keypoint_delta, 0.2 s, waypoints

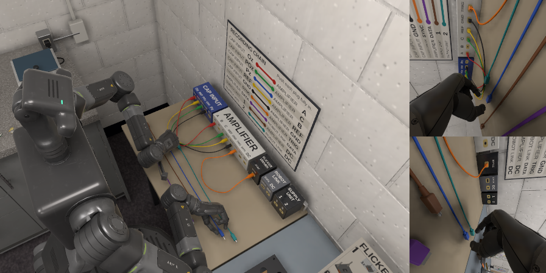R 57 1172 469, 39 70 -59, 86 -6 50, 10, tips 15 29 124, 15 65 125, 6 43 74, -10 40 66, -21 39 59. L -166 1172 857, -31 70 64, -87 6 -49, 10, tips 15 -29 124, 16 -65 125, 7 -43 74, -10 -40 66, -21 -39 60. Base. Camera 1209, 0 80 60, 100 0 0

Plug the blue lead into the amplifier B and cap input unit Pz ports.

R499505500505499503497500498t501500500i500500499m500500500r500500500l500500500 L500505501497500496504499501t500500500i500500500m500500499r500500499l500500500 B500500500
